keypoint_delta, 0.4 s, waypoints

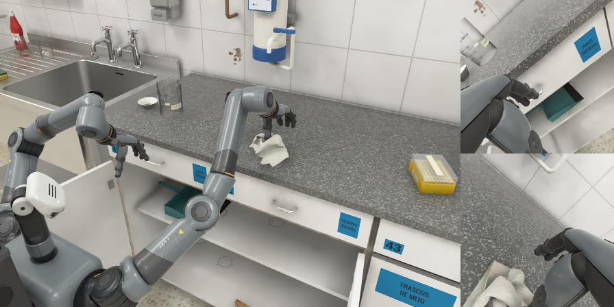R 141 604 1130, 13 98 15, 55 -20 81, 96, tips 16 -10 123, 28 100 125, 6 104 125, -18 102 123. L -336 678 1057, 0 100 0, -52 0 -85, 96, tips 17 13 122, 29 -106 123, 6 -107 125, -18 -107 121. Camera 1544, -1 52 85, 100 2 0

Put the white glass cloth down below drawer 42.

R483446475512508518514482520t500497499i500506498m500503499r499504498 L500500500
